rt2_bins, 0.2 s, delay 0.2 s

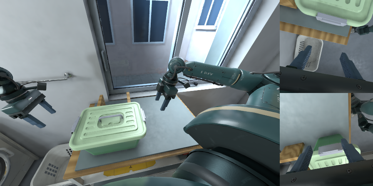R 343 -353 275, 9 20 -98, -91 42 0, 70. L 566 130 275, -10 -21 -97, -91 42 0, 70. Base. Camera 101 -51 608, 66 -47 -58, -58 -82 0

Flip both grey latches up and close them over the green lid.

1 128 128 128 128 128 128 93 128 128 128 128 128 128 93 128 128 128
